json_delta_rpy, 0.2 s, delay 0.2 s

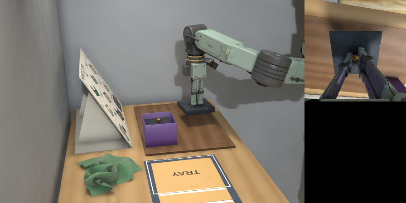R 659 -66 94, 0 0 -100, -23 97 0, 12. Base. Camera 835 1383 620, -1 -94 -34, -100 2 -4

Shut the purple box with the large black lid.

{"arm": {"position": {"x": 30.9, "y": 31.2, "z": 14.7}, "rotation": {"roll": -0.1, "pitch": 0.1, "yaw": -1.4}, "grip": 0.06}}
